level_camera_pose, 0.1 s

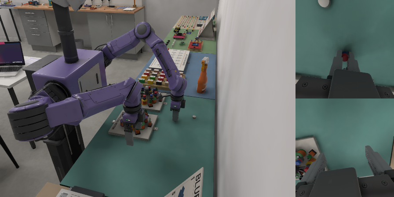R -61 586 665, 1 100 -1, -26 0 -96, 94. L 147 708 937, 1 100 0, -27 0 -96, 15. Base. Camera 732, 0 53 85, 100 1 0
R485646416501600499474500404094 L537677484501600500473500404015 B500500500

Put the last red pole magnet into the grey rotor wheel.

L532671484501600500473500404000
